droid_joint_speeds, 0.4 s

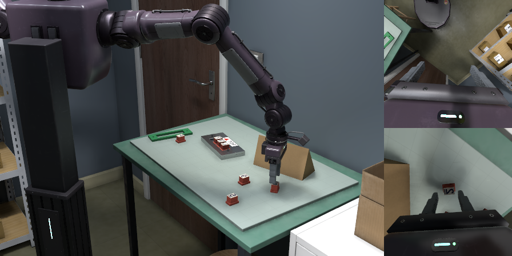R joints 51 107 -117 73 -27 26 -17, 72 -718 64, 0 0 -100, -100 7 0, 48. L joints -9 135 30 129 -69 43 153, 364 253 408, 0 0 -100, 0 100 0, 110. Torso joints 921. Base. Camera -1292 -891 797, 88 29 -38, 31 -95 -2

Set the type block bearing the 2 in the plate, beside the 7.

[0.04, -0.16, -0.24, -0.14, 0.22, 0.05, 0.10, 0.57, 0.00, 0.00, 0.00, 0.00, 0.00, 0.00, 0.00, 0.00, 0.000, 0.000, 0.000, 0.000]
